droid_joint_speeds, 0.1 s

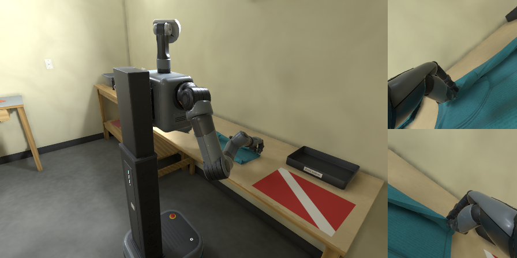R joints -7 35 -30 109 -25 -40 63, 550 -222 841, 42 0 -91, 91 -4 41, 0, tips 16 37 124, 24 49 125, 6 50 125, -13 48 121. L joints -7 37 -45 117 -37 -50 71, 485 126 853, 42 -1 -91, -91 4 -42, 0, tips 14 -38 124, 24 -48 124, 6 -51 125, -13 -47 121. Torso joints 691. Base. Camera -430 -855 1448, 56 73 -40, 80 -61 2

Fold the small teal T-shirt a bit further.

[-0.03, -0.01, 0.00, 0.01, -0.03, 0.00, 0.01, 1.00, 0.000, 0.000, 0.000, 0.000, 0.000, 0.000, 0.000, 0.000, 0.000, 0.000, 0.000, 0.000, -0.10, 0.00, 0.00, -0.02, -0.18, 0.08, 0.11, 1.00, 0.000, 0.000, 0.000, 0.000, 0.000, 0.000, 0.000, 0.000, 0.000, 0.000, 0.000, 0.000, 0.000, 0.000, 0.000, 0.00]
